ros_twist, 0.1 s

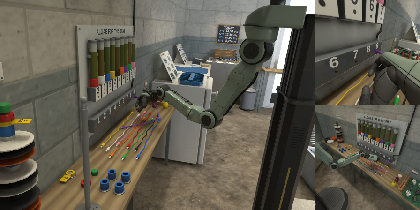R 716 -318 849, 55 12 -83, 40 -91 14, 18, tips 22 30 129, 23 82 131, 8 53 90, -14 48 79. Camera 252 1183 1400, 20 -93 -31, -97 -23 5

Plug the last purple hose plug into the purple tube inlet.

twist: {linear: {x: 0.018, y: 0.223, z: -0.073}, angular: {x: 0.20, y: 0.17, z: 0.63}}
gripper: {position: 0.018}
thumb: {thumb_x: 0.000, thumb_y: 0.000, thumb_z: 0.000}
index: {index_x: 0.000, index_y: 0.000, index_z: 0.000}
middle: {middle_x: 0.000, middle_y: 0.000, middle_z: 0.000}
ring: {ring_x: 0.000, ring_y: 0.000, ring_z: 0.000}
